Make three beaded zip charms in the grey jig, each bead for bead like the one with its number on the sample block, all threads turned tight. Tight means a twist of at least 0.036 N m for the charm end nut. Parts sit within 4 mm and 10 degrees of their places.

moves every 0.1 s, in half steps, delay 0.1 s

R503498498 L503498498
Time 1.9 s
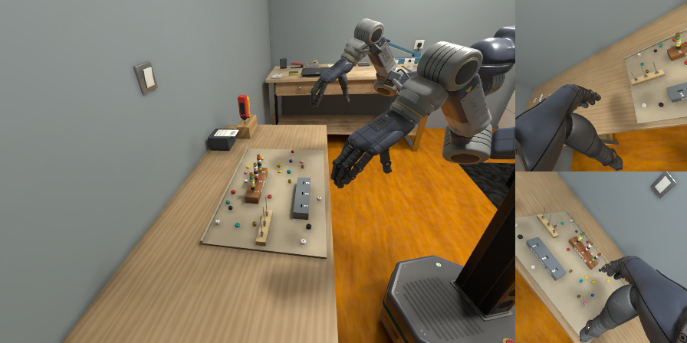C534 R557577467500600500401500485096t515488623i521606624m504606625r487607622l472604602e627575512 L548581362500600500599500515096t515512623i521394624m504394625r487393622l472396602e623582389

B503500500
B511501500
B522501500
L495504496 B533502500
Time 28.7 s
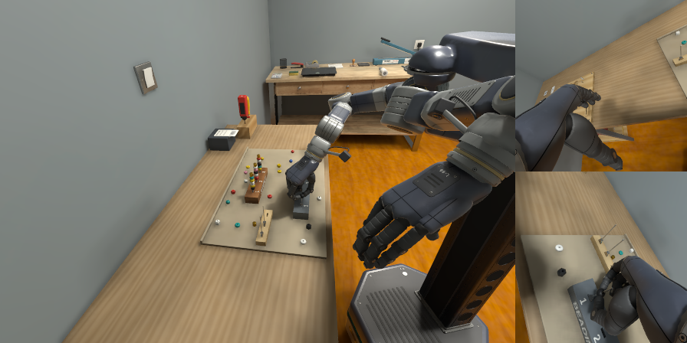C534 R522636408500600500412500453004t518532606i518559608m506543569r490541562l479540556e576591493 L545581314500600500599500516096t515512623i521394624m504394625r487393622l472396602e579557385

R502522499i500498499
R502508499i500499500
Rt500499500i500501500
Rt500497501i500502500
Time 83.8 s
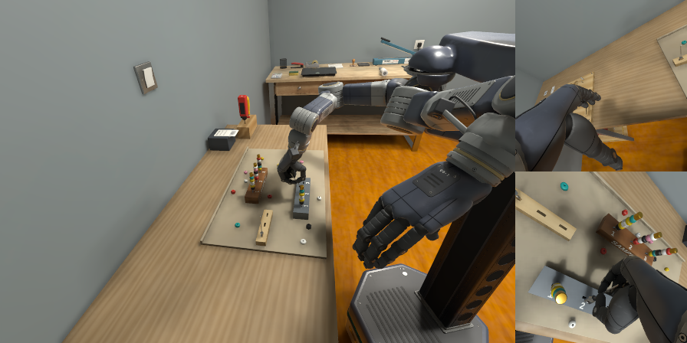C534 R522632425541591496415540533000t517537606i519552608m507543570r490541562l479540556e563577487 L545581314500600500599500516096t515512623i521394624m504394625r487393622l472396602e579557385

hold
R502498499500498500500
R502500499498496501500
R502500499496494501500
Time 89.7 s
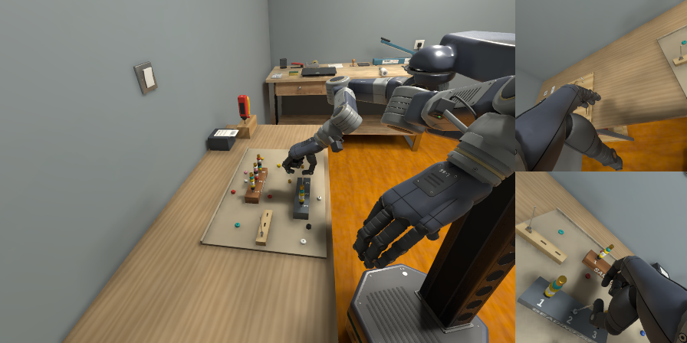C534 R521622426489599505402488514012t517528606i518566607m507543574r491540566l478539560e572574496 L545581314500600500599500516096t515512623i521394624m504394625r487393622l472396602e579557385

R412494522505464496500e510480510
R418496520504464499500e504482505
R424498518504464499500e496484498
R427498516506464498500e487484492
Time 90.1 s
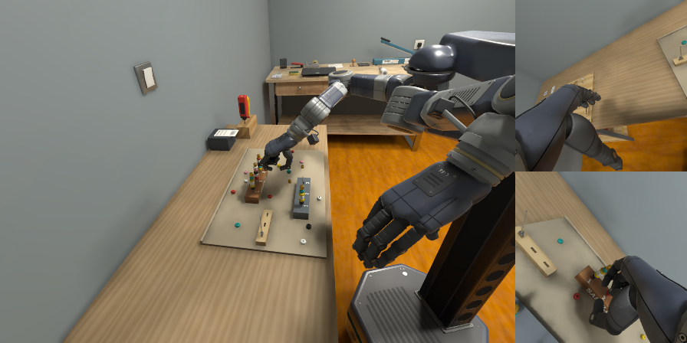C534 R501621430491599506401492489012t517528606i518566607m507543574r491540566l478539560e574569498 L545581315500600500599500516096t515512623i521394624m504394625r487393622l472396602e579557385

R427496516504464499500
R429498517504464499500
R429498517506464501500
R430504516506464501500
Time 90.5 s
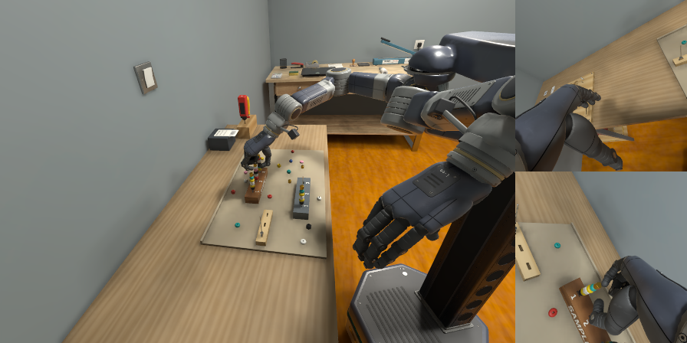C534 R485620434491599508408495462012t517528606i518566607m507543574r491540566l478539560e570567496 L545581314500600500599500516096t515512623i521394624m504394625r487393622l472396602e579557385

R430516516507464500500
R432530515507464500500
R439552515507464503500
R452570512507466503500e464544444
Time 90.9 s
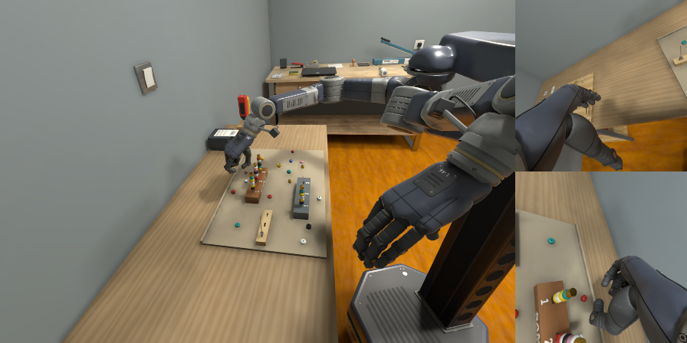C534 R469624438490599509421498438012t517528606i518566607m507543574r491540566l478539560e562572487 L545581314500600500599500516096t515512623i521394624m504394625r487393622l472396602e579557385

R471578508507472503500e474540450
R488574504505480504500
R497554502504488502500
R501532502
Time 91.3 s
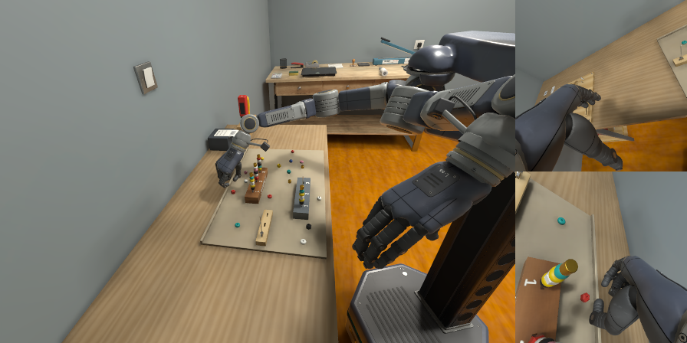C534 R461641440487599510436500423012t517528606i518566607m507543574r491540566l478539560e556582477 L545581314500600500599500516096t515512623i521394624m504394625r487393622l472396602e579557385

R503514500
hold
R503498498
hold
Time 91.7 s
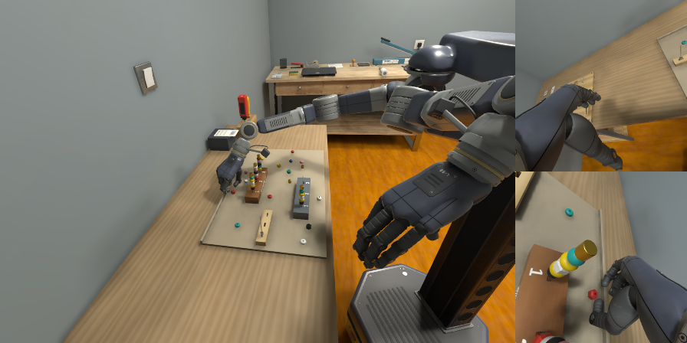C534 R460646440486598511438500422012t517528606i518566607m507543574r491540566l478539560e556584475 L545581314500600500599500516096t515512623i521394624m504394625r487393622l472396602e579557385

hold
hold
R503496498
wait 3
R504512499
R506526501
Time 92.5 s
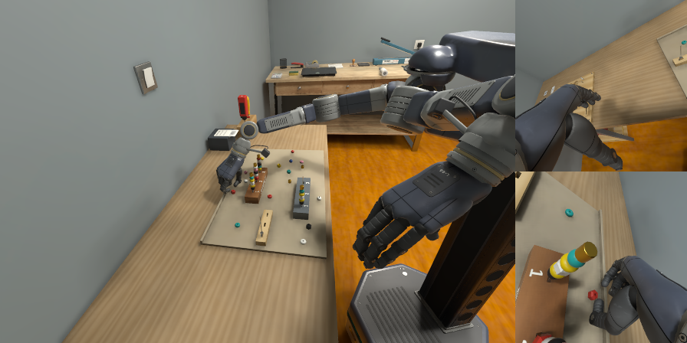C534 R461645440486598511438500422012t517528606i518566607m507543574r491540566l478539560e556584475 L545581314500600500599500516096t515512623i521394624m504394625r487393622l472396602e579557385

R504526499
R502518499
R503510498
hold
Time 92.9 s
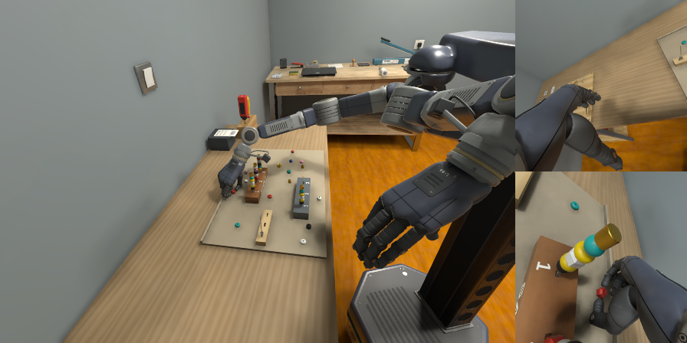C534 R461651440487598511438500422012t517528606i518566607m507543574r491540566l478539560e556587473 L545581314500600500599500516096t515512623i521394624m504394625r487393622l472396602e579557385

hold
Rt500504500i500497501
Rt500505500i500496501
Ri500496501
Ri500495500
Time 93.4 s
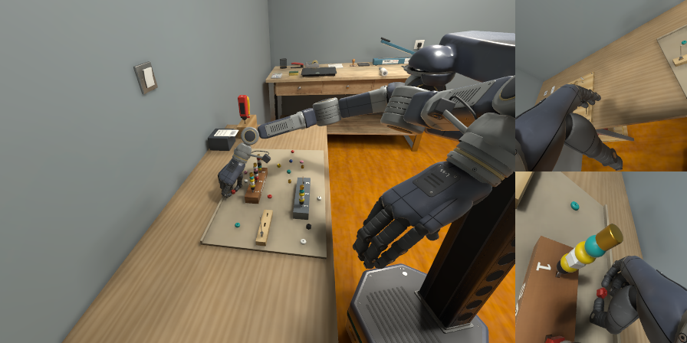C534 R461651440486598511438500422008t517531606i517565608m507543574r491540566l478539560e556587473 L545581314500600500599500516096t515512623i521394624m504394625r487393622l472396602e579557385

Ri501495500
Rt500501500i501495500
Rt500498500i500499500
Rt500499499i500499499m500500498r499501499l500500499
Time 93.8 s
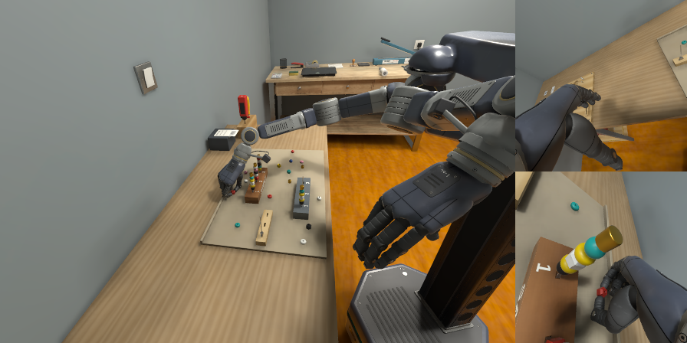C534 R461651440486598511438500422005t517533607i518561608m507543574r491540566l478539560e556587473 L545581314500600500599500516096t515512623i521394624m504394625r487393622l472396602e579557385

Rt500501499i500498499m500500497r500500498l501500498
Rr500500497l501500497
Rm500500497r500500497
Rl500501498
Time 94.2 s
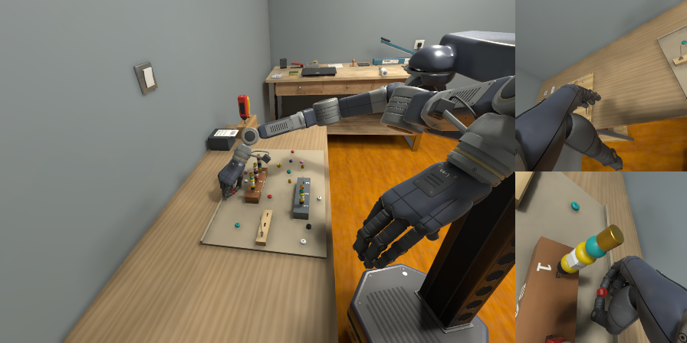C534 R461651440486598511438500422005t517532606i518561607m507543572r490540564l479539558e556587473 L545581314500600500599500516096t515512623i521394624m504394625r487393622l472396602e579557385

Rr500501499
R503496500
R503476500
R503450500i500497499e498474514
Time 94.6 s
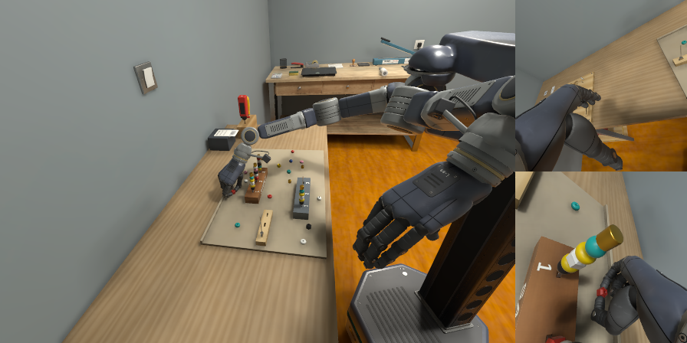C534 R461651440487598511438500422005t517532606i518561607m507543570r490541562l479540556e556587473 L545581314500600500599500516096t515512623i521394624m504394625r487393622l472396602e579557385

R506420498e499458523
R514400495500502500500e504450529
R533398488e517452540
R555410484500502500500e528456549
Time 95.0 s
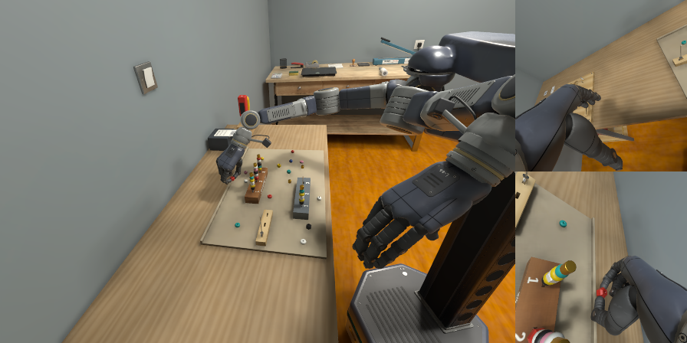C534 R462635440486598511437500422004t517532606i518560607m507543569r490541562l479540556e557579479 L545581315500600500599500516096t515512623i521394624m504394625r487393622l472396602e579557385

R578434481e539466553
R594460476499502498500e550476555
R603480472499502498500e551482550
R606492470500502500500e552486544
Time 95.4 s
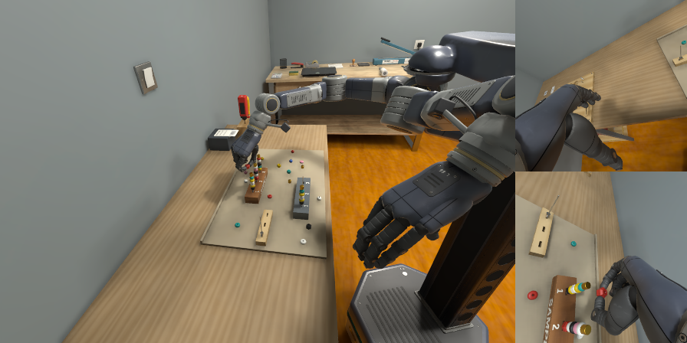C534 R481620436486598511436500423004t517532606i518560607m507543569r490541562l479540556e566571492 L545581315500600500599500516096t515512623i521394624m504394625r487393622l472396602e579557385

R608500468500502500500e549492536
R606500470499502498500e549494534
R608500471499502498500e543492525
R605500471500502497500e538490522
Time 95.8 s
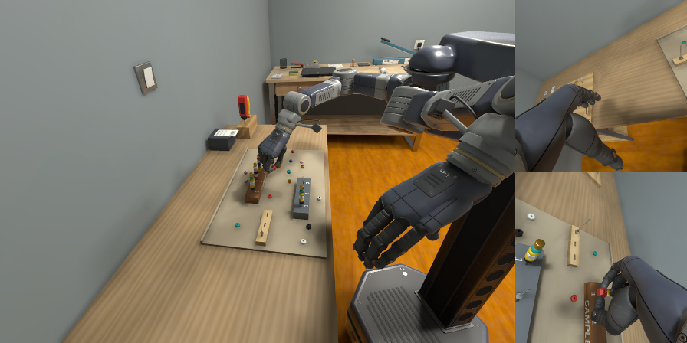C534 R504620430486598511435499424004t517532606i518560607m507543569r490541562l479540556e578569501 L545581314500600500599500516096t515512623i521394624m504394625r487393622l472396602e579557385

R596502472e532492516
R584508476500502500500
R555514484
R529518492
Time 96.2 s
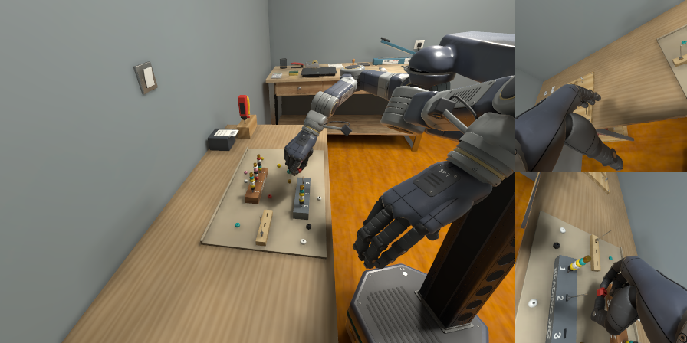C534 R522621425486598512433500425004t517532606i518560607m507543569r490541562l479540556e587567506 L545580314500600500599500516096t515512623i521394624m504394625r487393622l472396602e579557385

R511512495
hold
hold
hold
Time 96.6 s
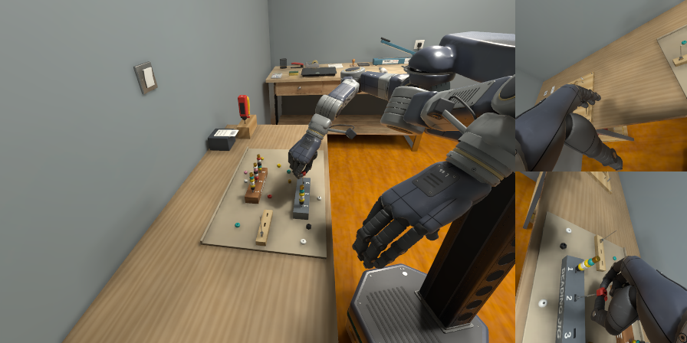C534 R526624424487598511433500425004t517532606i518560607m507543569r490541562l479540556e588569506 L545581314500600500599500516096t515512623i521394624m504394625r487393622l472396602e579557385

R500506500
R498512501
R500516500
R502518499499500498500
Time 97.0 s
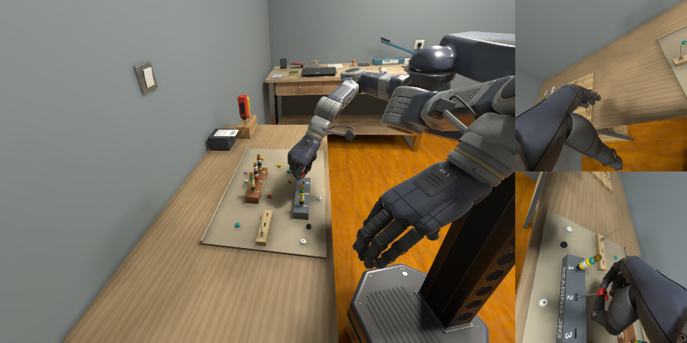C534 R525626425487598512433500425004t517532606i518560607m507543569r490541562l479540556e588570506 L545581314500600500599500516096t515512623i521394624m504394625r487393622l472396602e579557385

R502514499494500492500
R502510499487500485500
R500510497484500485500
R502510499487500485500
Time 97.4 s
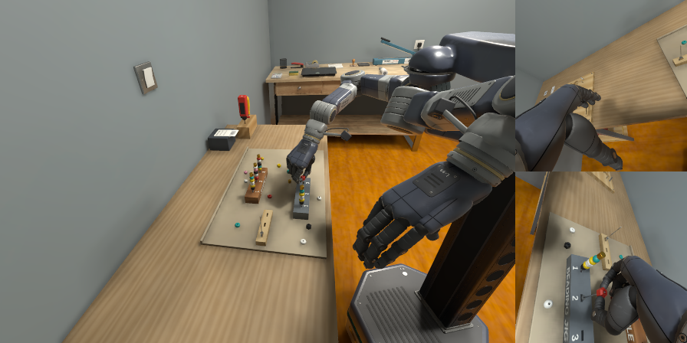C534 R525629424495600505433500425004t517532606i518560607m507543569r490541562l479540556e589573506 L545581314500600500599500516096t515512623i521394624m504394625r487393622l472396602e579557385

R502514499490500490500e502508499
R502520499494500495500
R502536499498500497500
R503548500
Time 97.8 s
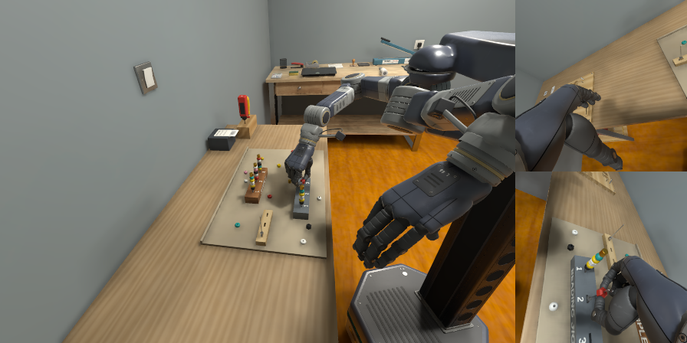C534 R525634424502600498433500425004t517532606i518560607m507543569r490541562l479540556e590575506 L545581314500600500599500516096t515512623i521394624m504394625r487393622l472396602e579557385

R503540498
R503526498i500499500
R502512499
Rt500499500i500501500
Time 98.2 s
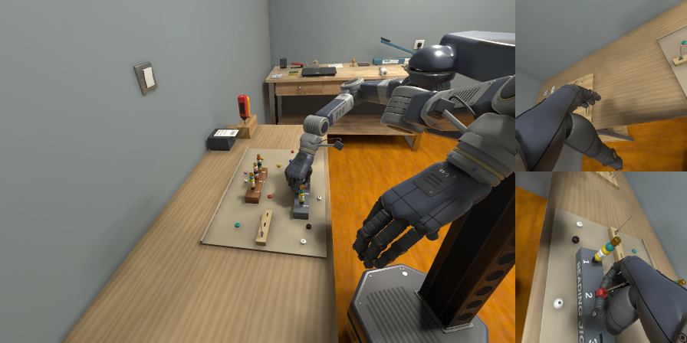C534 R526642424502600498433500425004t517532606i518560608m507543569r490541562l479540556e590581505 L545581314500600500599500516096t515512623i521394624m504394625r487393622l472396602e579557385

Rt500497501i500502500
Rt500496501i500503500
Rt500496500i500504500
Ri499504500m500500502r500500502l500500501
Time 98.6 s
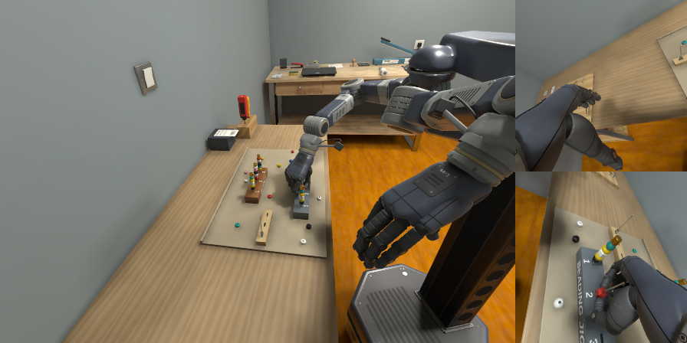C534 R526642424502600498433500425009t517529607i518563608m507543569r490541562l479540556e590581505 L545581314500600500599500516096t515512623i521394624m504394625r487393622l472396602e579557385

R503498498m500500503l500500502
Rm500500504l500499503
Rr500500502
hold
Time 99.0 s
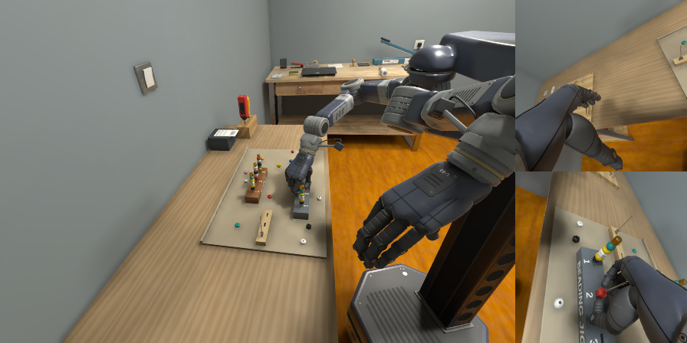C534 R526642424502600498433500425012t517527606i517566608m507543573r490541564l479539558e590581505 L545581314500600500599500516096t515512623i521394624m504394625r487393622l472396602e579557385

Rl500500501
Rr500500501
R502494499
R502476499
R502456499e495470506
R502436499
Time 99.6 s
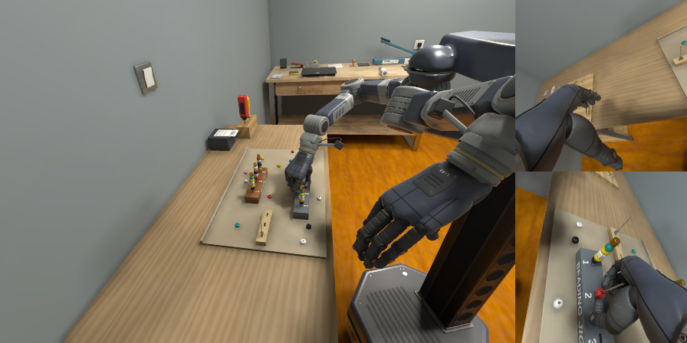C534 R526640424502600498433500425012t517527606i517566608m507543574r491541566l478539559e590580505 L545581314500600500599500516096t515512623i521394624m504394625r487393622l472396602e579557385

R505428496
R510442497502494503500
R518466497505486506500
R525490494507478510500
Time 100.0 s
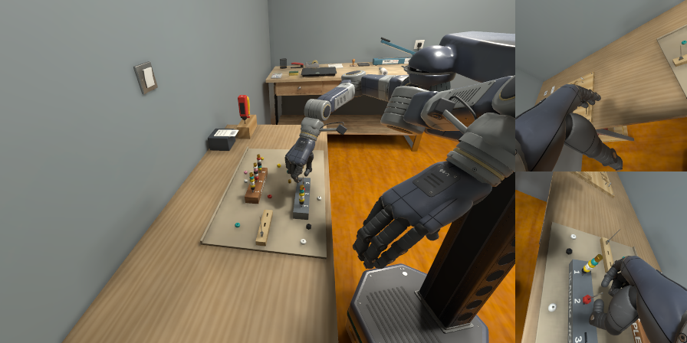C534 R526627424501600499434500425012t517527606i517566608m507543574r491541566l478539559e590572506 L545581314500600500599500516096t515512623i521394624m504394625r487393622l472396602e579557385

R531506492508472511500
R534514493509468513500e514504505
R531516492509468516500e514502505
R528516494507468517500
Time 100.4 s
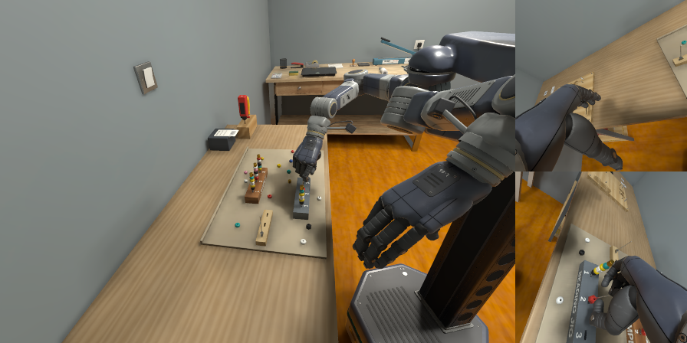C534 R532626423492600504451500413012t517527606i517566608m507543574r491541566l478539559e592572508 L545581314500600500599500516096t515512623i521394624m504394625r487393622l472396602e579557385

R526518496506468515500
R524522495506468515500
R522526496505468516500
R518528497502470516500
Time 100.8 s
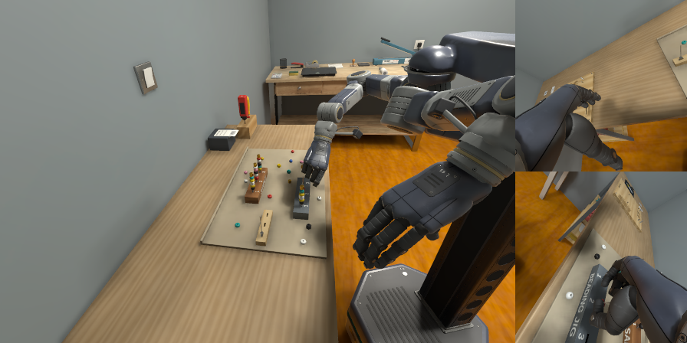C534 R536630422480598506471500404012t517527606i517566608m507543574r491541566l478539559e596575508 L545581314500600500599500516096t515512623i521394624m504394625r487393622l472396602e579557385

R515532497502472513500
R509538499503480510500e509518499
R504544499500488507500e505518496
R502538499501494504500e504522495
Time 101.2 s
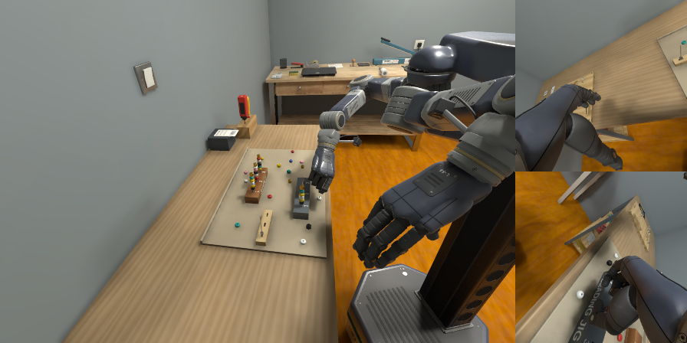C534 R539638422467595502494500400012t517527606i517566608m507543574r491541566l478539559e600579509 L545580314500600500599500516096t515512623i521394624m504394625r487393622l472396602e579557385

R502528499e502518496
R503516500e502508499
Re499502498
hold
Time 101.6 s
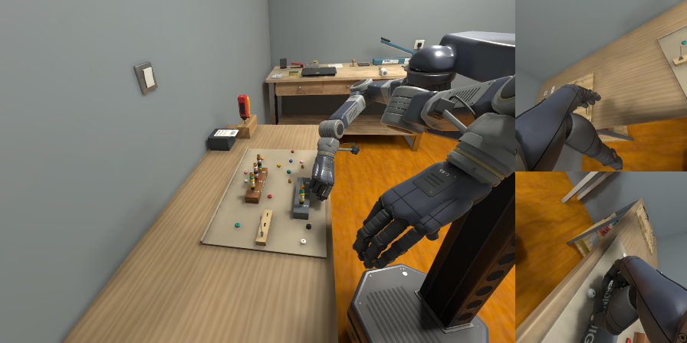C534 R539645422466594501497500400012t517527606i517566608m507543574r491541566l478539559e601583508 L545581314500600500599500516096t515512623i521394624m504394625r487393622l472396602e579557385

hold
R502512496
R502526496
R503526498
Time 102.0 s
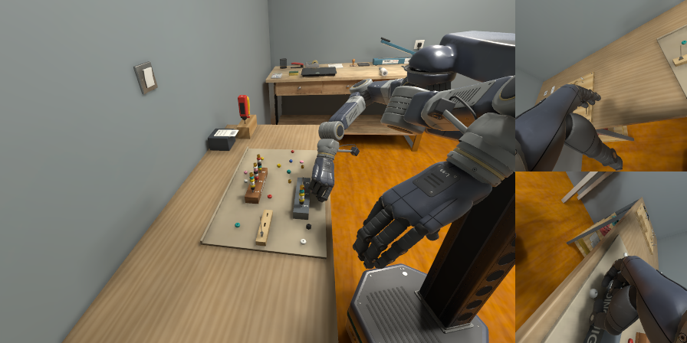C534 R539647422466594501497500400012t517527606i517566608m507543574r491541566l478539559e601584508 L545581314500600500599500516096t515512623i521394624m504394625r487393622l472396602e579557385

R503520500
R502510499
hold
R502500499
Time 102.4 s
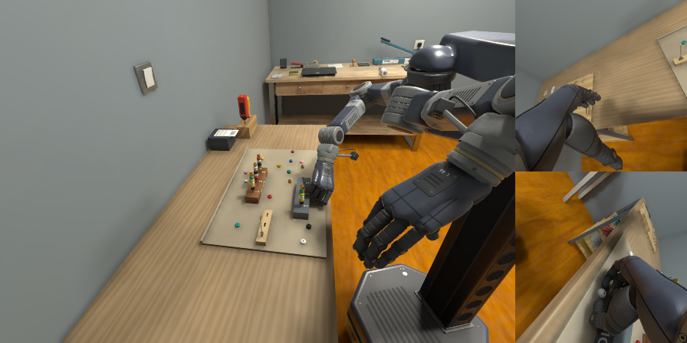C534 R539651422466594501497500400012t517527606i517566607m507543574r491541566l478539559e601586507 L545581314500600500599500516096t515512623i521394624m504394625r487393622l472396602e579557385

Rt500504500i500496500
Rt500505500
Ri500495500m499500501
R502500499500500500500t500503500i500495500
hold
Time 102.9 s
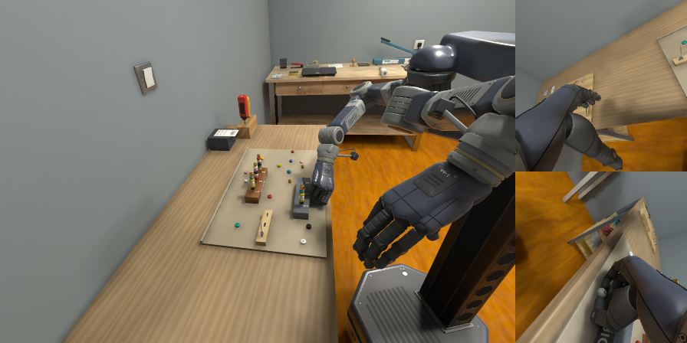C534 R539651422466594501497500400006t517532606i518562608m506543574r491541566l478539559e601586507 L545581314500600500599500516096t515512623i521394624m504394625r487393622l472396602e579557385

Rt500502500i500495500
Rt500499499i500498499m500501499l501500499
Rm500500498r500500498l501500498
Rt501501499i501497499m500500497r499500497
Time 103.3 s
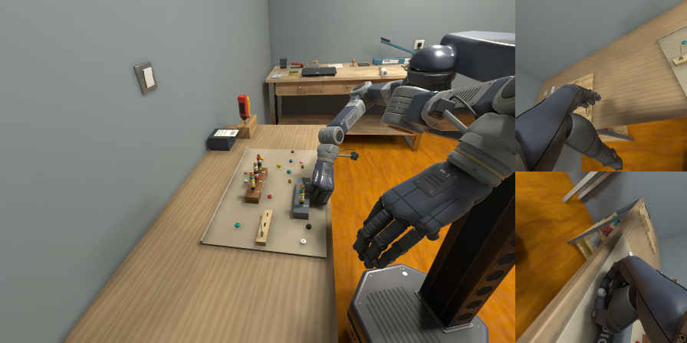C534 R539651422466594501497500400004t517532607i518561608m506543574r491541566l479539559e601586507 L545581314500600500599500516096t515512623i521394624m504394625r487393622l472396602e579557385

Rm500500497l500500498
Ri500498500r500500498l500501498
Rm500500498
hold
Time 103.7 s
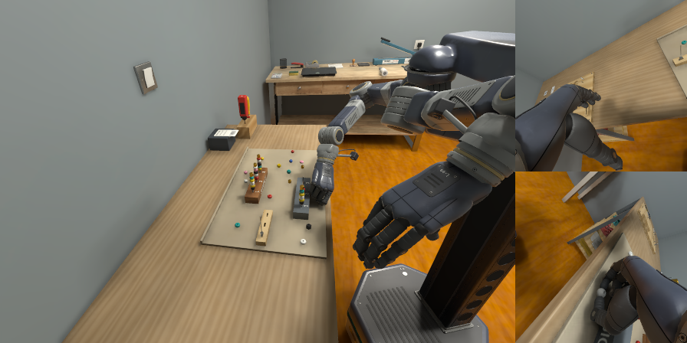C534 R539651422466594501497500400004t518532606i518560608m506543570r490541563l479540556e601586507 L545581314500600500599500516096t515512623i521394624m504394625r487393622l472396602e579557385

R503496500
R502480499500498500500
R499456498500496500500
R490430500500492500500
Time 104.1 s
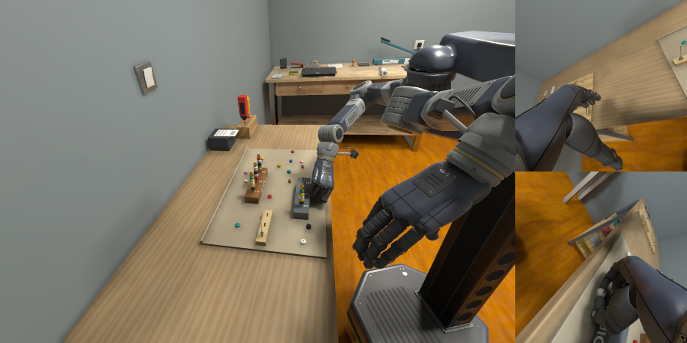C534 R539649422466594501497500400004t518532606i518560608m506543569r490541562l479540556e601585507 L545581315500600500599500516096t515512623i521394624m504394625r487393622l472396602e579557385

R477412502500486500500e471454504
R464412504500482500500e463458500
R452422505500484500500e458472493
R454438504500488500500e463482493
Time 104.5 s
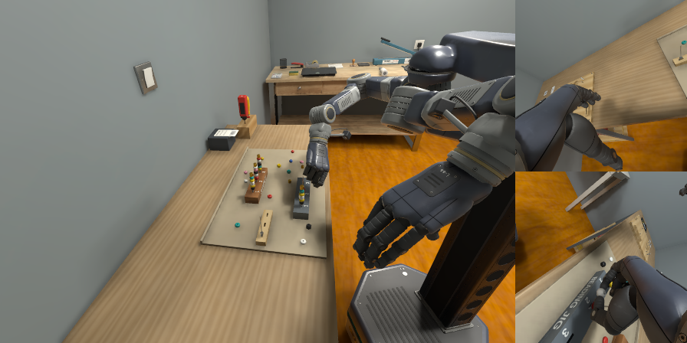C534 R533630423466594497509500400004t518532606i518560608m506543569r490541562l479540556e596577508 L545581314500600500599500516096t515512623i521394624m504394625r487393622l472396602e579557385

R462458503500492500500e466484490
R477482502e481494494
R490500500501498502500
R497506500
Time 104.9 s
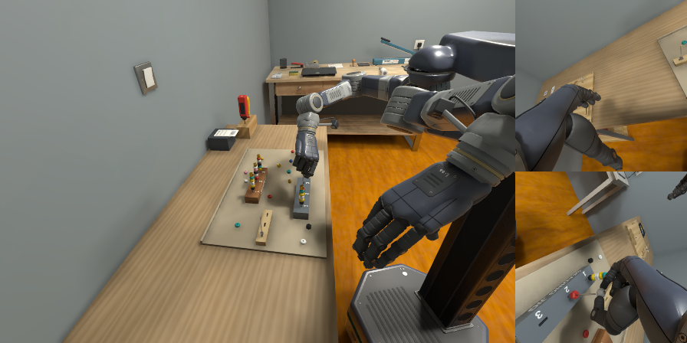C534 R525623423467594495514500401004t518532606i518560608m506543569r490541562l479540556e590573506 L545581314500600500599500516096t515512623i521394624m504394625r487393622l472396602e579557385

hold
hold
hold
R502504496
R502512496
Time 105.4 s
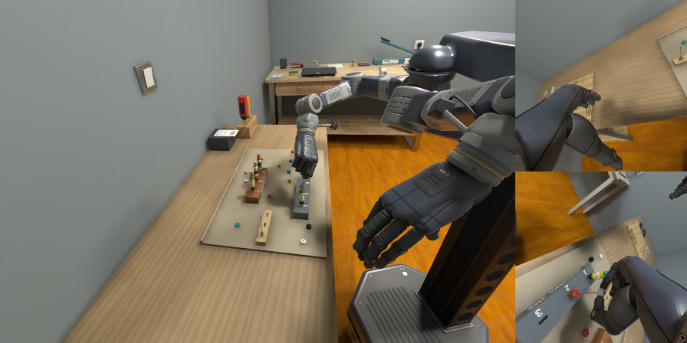C534 R525624424466594495514500401004t518532606i518560608m506543569r490541562l479540556e589574506 L545581314500600500599500516096t515512623i521394624m504394625r487393622l472396602e579557385

R500516497499500498500
R500516497499500496500
R502512499502500489500
R502506499505500479500
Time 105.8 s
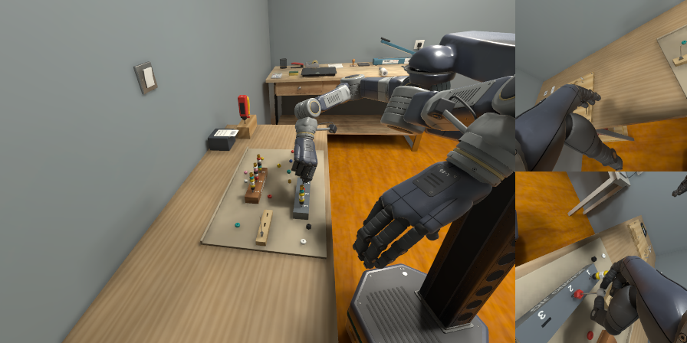C534 R525627423469595495514500401004t518532606i518560608m506543569r490541562l479540556e589576505 L545581314500600500599500516096t515512623i521394624m504394625r487393622l472396602e579557385

R500504497504500472500
R500504497505500469500e456486480
R499502498504500472500
R502502499502500476500
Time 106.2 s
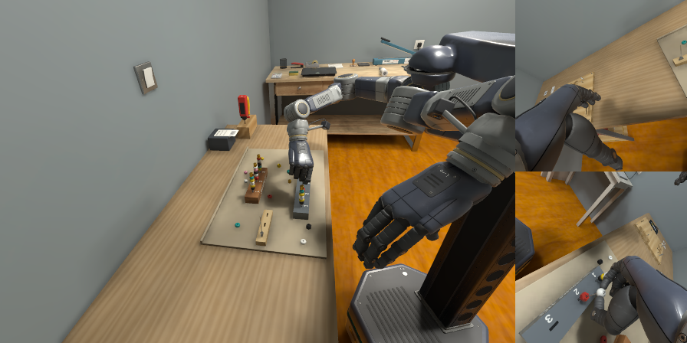C534 R525629423489599499514500401004t518532606i518560608m506543569r490541562l479540556e581574502 L545581314500600500599500516096t515512623i521394624m504394625r487393622l472396602e579557385

R502504499503500483500
R502510499502500489500
R502526499e494508495
R503538498e496514495
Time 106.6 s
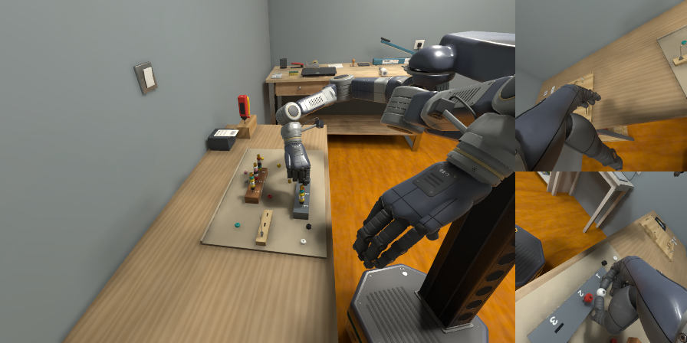C534 R525631423501600500514500401004t518532606i518560608m506543569r490541562l479540556e576574499 L545581314500600500599500516096t515512623i521394624m504394625r487393622l472396602e579557385

R503534498
R502524499t499501500
Rt499500500i500499500
R502502499t500499500i500501500
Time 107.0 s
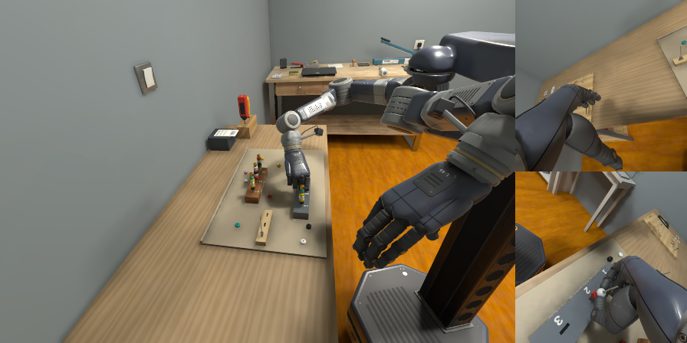C534 R525638423501600500514500401004t518532606i518560608m506543569r490541562l479540556e576577498 L545581314500600500599500516096t515512623i521394624m504394625r487393622l472396602e579557385

Rt501497500i500502500
Rt501496500i500504500
Rt500496500i499504500
Ri499504500m500500502r500500502l500500501
